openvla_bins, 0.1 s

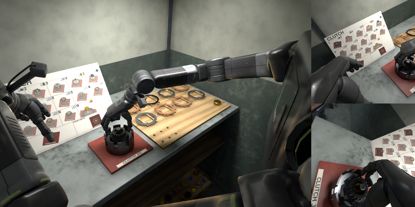R -148 104 777, -2 85 53, -98 9 -19, 65, tips 15 7 124, 24 87 125, 6 87 125, -10 41 63, -22 40 57. L -296 60 533, 28 71 64, 52 46 -73, 96, tips 15 12 123, 21 -106 124, 4 -106 125, -13 -107 122, -28 -104 102. Base. Camera 1349, 2 -85 -52

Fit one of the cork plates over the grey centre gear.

129 119 126 128 131 130 171 128 128 128 128 128 128 128 128 128 128 128 129 128 128 128 128 128 128 128 128 128 255 128 128 128 128 128 128 128 128 128 128 128 128 128 128 128 128 128 128
